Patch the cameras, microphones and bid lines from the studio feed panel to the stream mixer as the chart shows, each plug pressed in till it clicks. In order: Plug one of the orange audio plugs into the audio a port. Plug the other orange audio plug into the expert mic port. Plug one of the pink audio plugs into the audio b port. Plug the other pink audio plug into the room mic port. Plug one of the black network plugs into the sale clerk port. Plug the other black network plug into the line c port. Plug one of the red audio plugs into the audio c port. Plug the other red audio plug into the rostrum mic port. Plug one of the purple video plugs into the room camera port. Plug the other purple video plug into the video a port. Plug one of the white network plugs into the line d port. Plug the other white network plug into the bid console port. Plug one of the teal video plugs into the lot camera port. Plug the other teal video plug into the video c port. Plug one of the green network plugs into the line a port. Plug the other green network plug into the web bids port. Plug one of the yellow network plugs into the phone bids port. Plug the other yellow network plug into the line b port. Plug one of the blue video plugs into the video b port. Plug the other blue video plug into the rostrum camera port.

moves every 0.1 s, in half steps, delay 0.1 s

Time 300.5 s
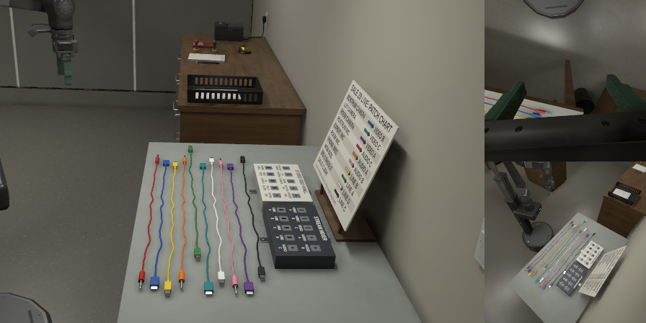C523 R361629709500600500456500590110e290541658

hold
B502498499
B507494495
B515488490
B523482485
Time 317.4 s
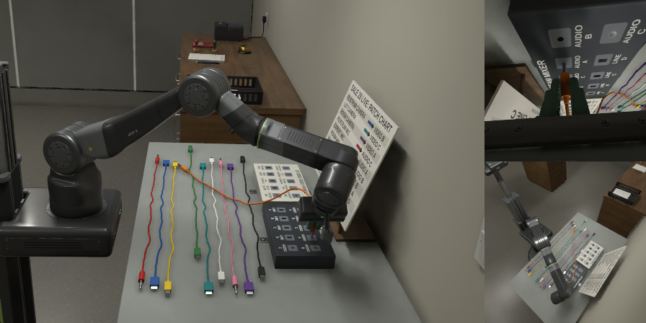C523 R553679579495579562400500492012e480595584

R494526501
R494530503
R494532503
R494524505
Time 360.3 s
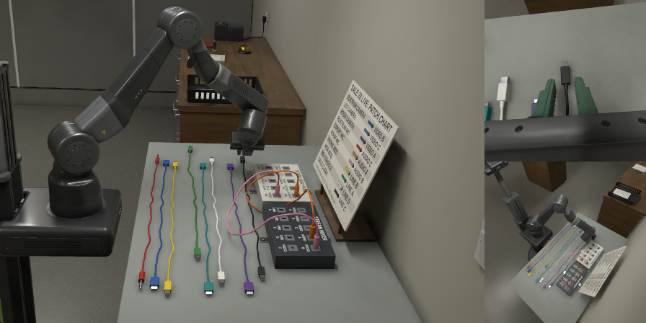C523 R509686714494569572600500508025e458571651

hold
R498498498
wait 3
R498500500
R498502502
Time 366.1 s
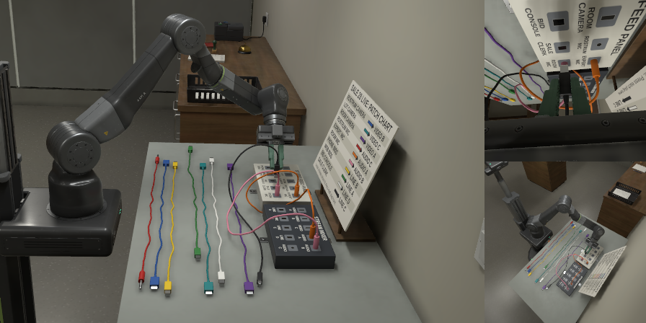C523 R532674651506573432600500509015e460578661

R498514498500500500500
hold
hold
hold
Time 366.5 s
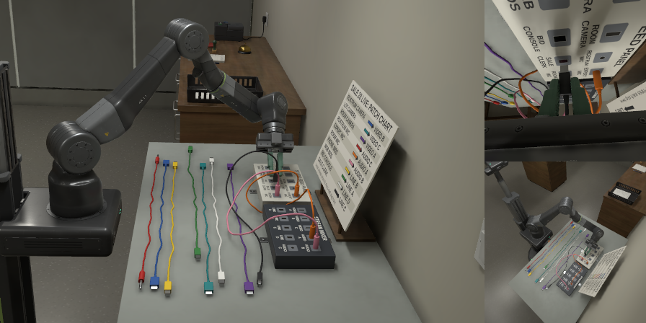C523 R532678651506573431600500509015e461580662

hold
hold
hold
hold
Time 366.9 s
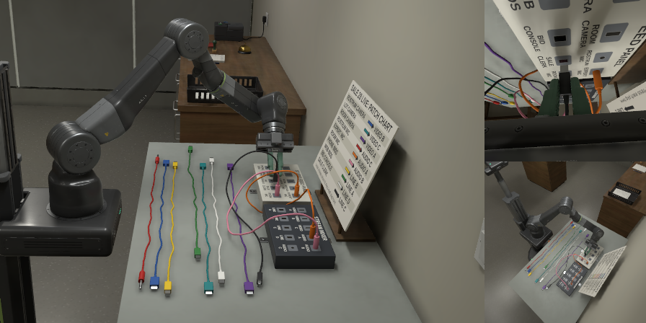C523 R532678651506573431600500509015e461580662

hold
R498500498
R498504498
R498508498
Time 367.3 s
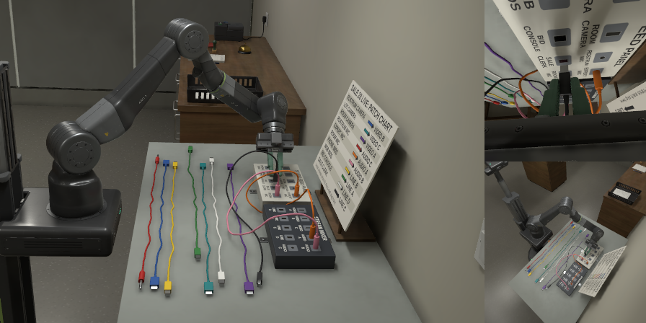C523 R532678651506573432600500509015e461580662

R498512496
R498514496
R498512498
R498508500
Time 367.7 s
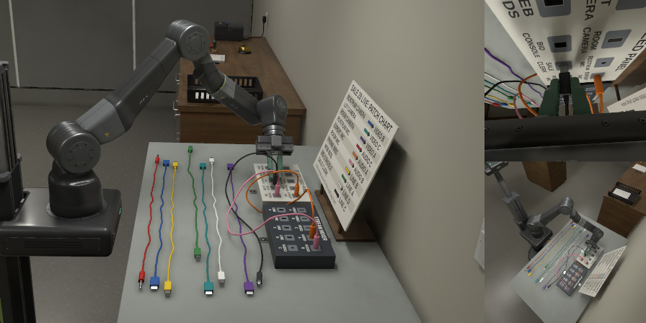C523 R532681650506572431600500509015e462582662

R498506498
hold
hold
hold
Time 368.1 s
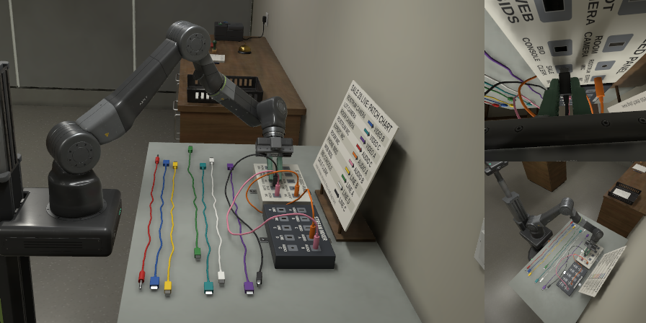C523 R532682650506572431600500509015e463582663

hold
hold
hold
R498502498
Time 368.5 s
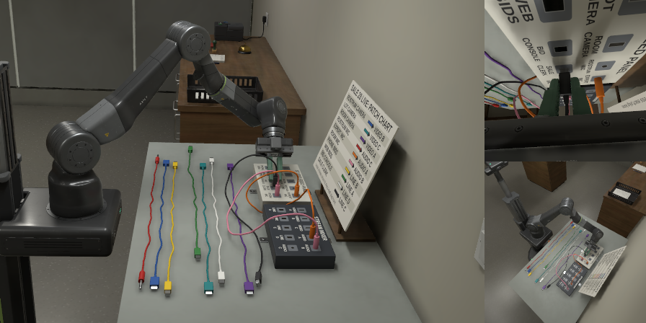C523 R532682650506572431600500509015e463582663

R498504498
R498510498
R498514498
R498516498
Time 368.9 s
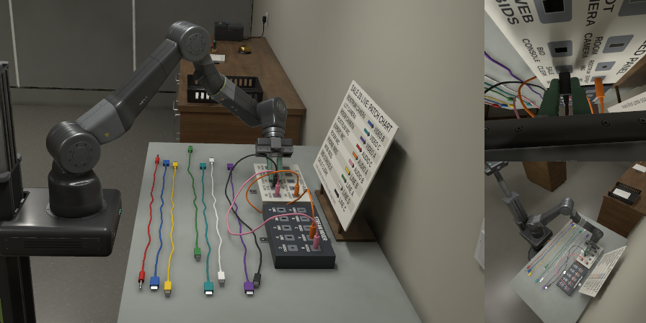C523 R532682650506572431600500509015e463583663

R498520496
R498518496
hold
hold
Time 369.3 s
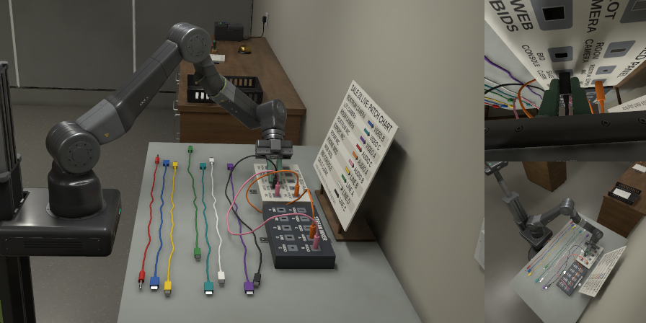C523 R532683650506572431600500509015e464584663

R498508496
R498504498504500500512
R498502498
hold
hold
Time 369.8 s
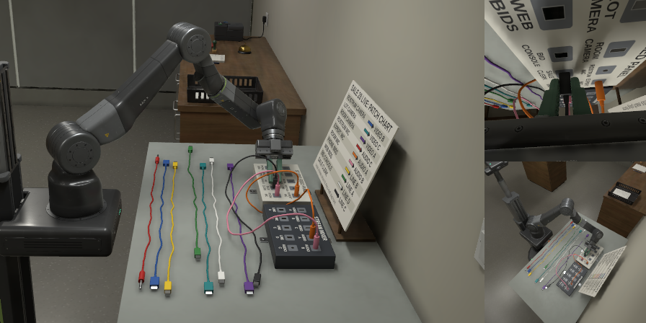C523 R532683650506572431600500509015e463583663

hold
hold
hold
hold
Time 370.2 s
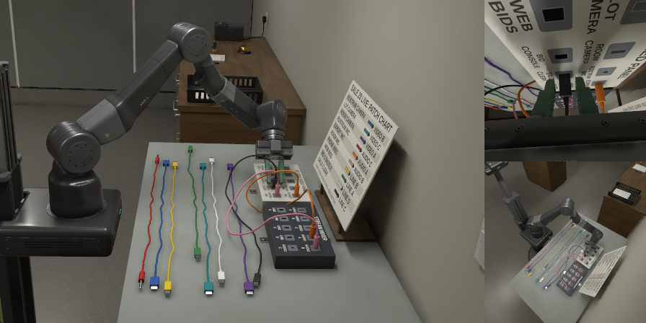C523 R532684650506573432600500509027e463583663

R497486510
R496470522502500500500
R495444534516500501500
R497420538534500503500
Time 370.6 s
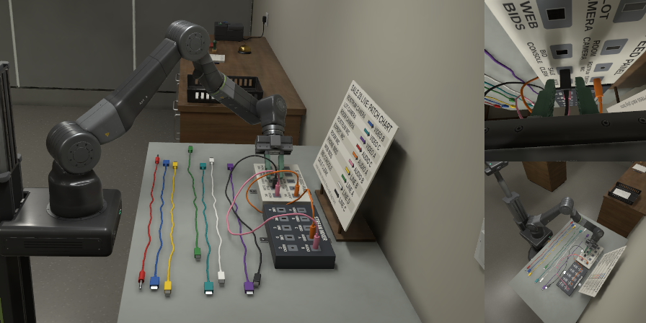C523 R532680654506574433600500509027e462582664

R495402536550500504500
R493398530560496507497
R495410510557484509500
R495432486549470508500
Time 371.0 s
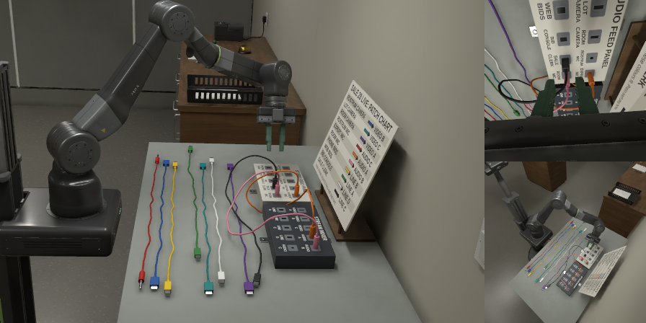C523 R531659661504594465599500512027e452568654

R492462457537454509500
R489484435529442511500
R489498421523434512500
R489502415519430514500
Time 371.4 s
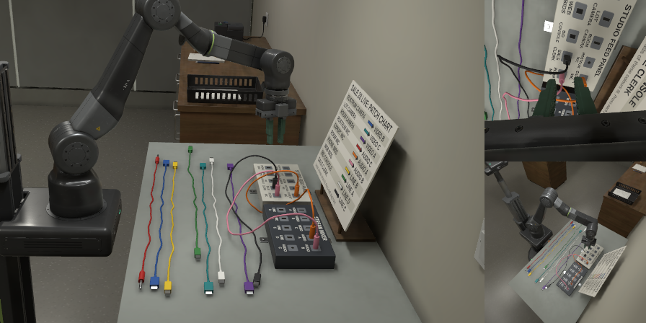C523 R530652651504600493588500547024e445558640

R487502413517428515500
R483502412515428515500
R482504410513430517500
R484504408508430521500
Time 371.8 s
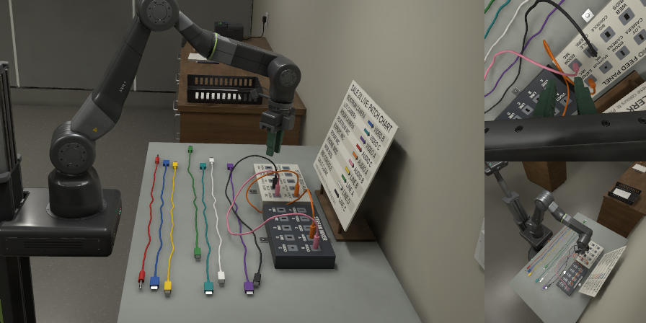C523 R527653632493600505552500585024e446556629

R486504408506428523500
R484504408504428522500
R482502406500430522500
R484502404496430522500
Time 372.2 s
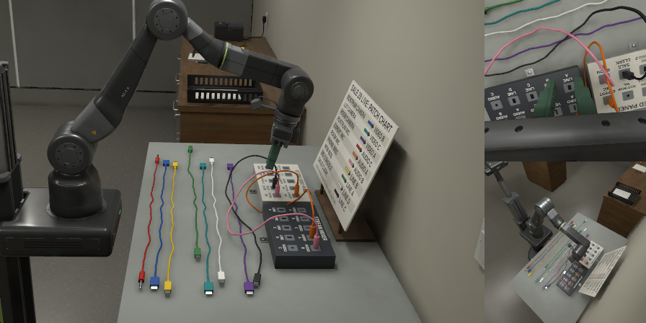C523 R524654612475597501502499600024e453560622

R484502402494428522500
R486502400492428521500
R488502401488430521500
R490502401484430519500
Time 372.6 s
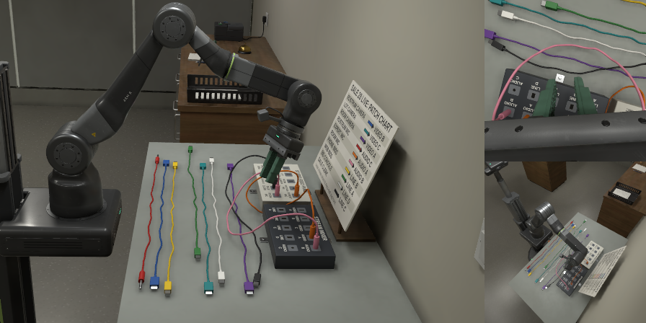C523 R521655591464591481451499587024e458564617

R492500401483428515500
R494500401481428512500
R496508409481434510500
R499518420481440506500
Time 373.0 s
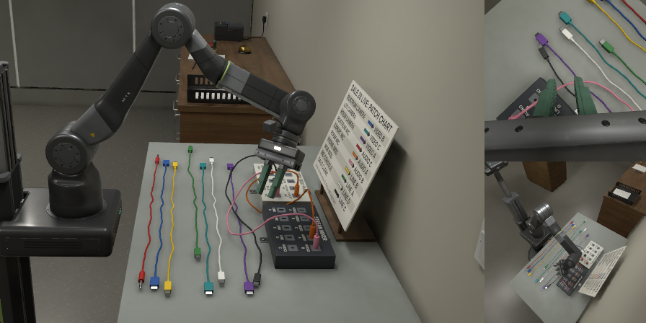C523 R520656569471584453414499551024e458563614

R500532434484452505500
R498544450488464503500
R499562466492476499500
R500574480496486498500
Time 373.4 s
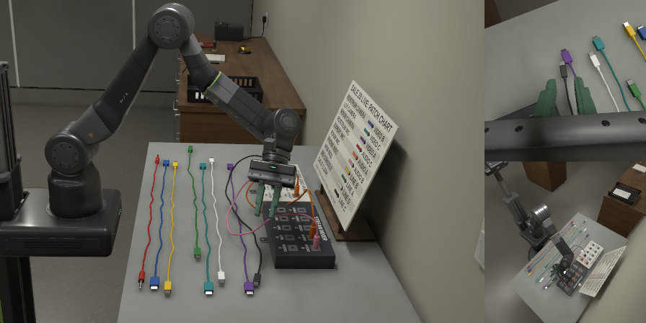C523 R519664556485577438402499522024e457563610

R499580490
R497578492
R496560496
R498538498
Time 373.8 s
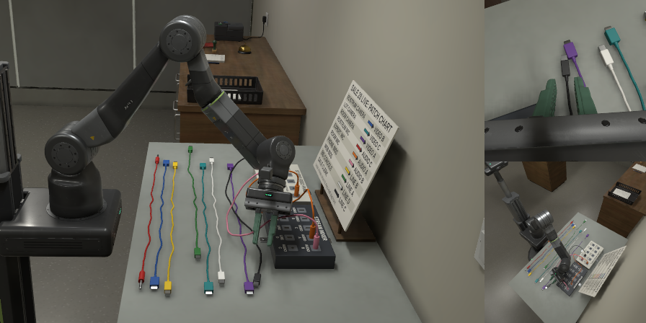C523 R519681553488577437402500518024e464569608

R498516502
hold
R498498502
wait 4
R498498502
hold
hold
hold
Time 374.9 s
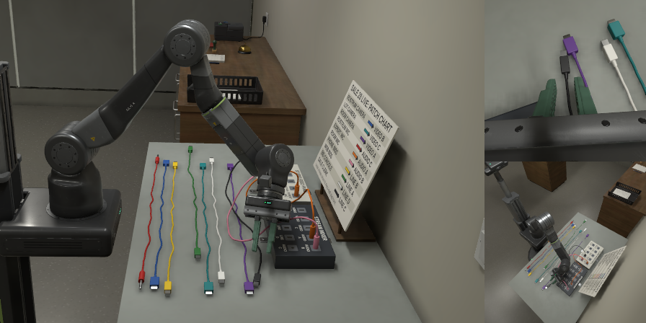C523 R519684553489577437402500518024e467572607

R497502492498496500500
R494506481498494502500
R494510477500494502500
R496508478500496500500
R495504488
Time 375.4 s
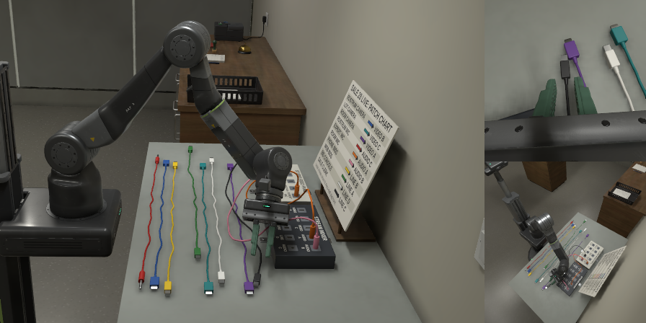C523 R519686550490576436401499515024e467572605

hold
R498498502500498500500
hold
R498498500
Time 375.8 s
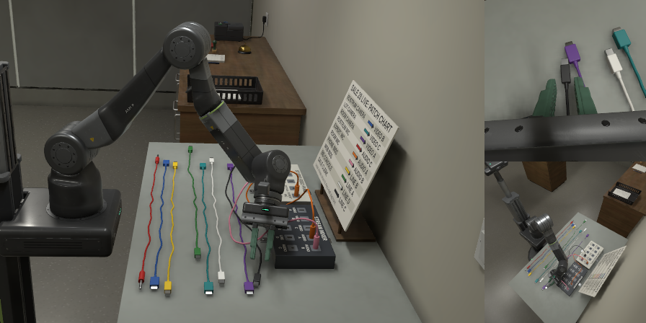C523 R518687548491576436401499513024e467573604

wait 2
R498500500
R498502498
R496506496
R497508494
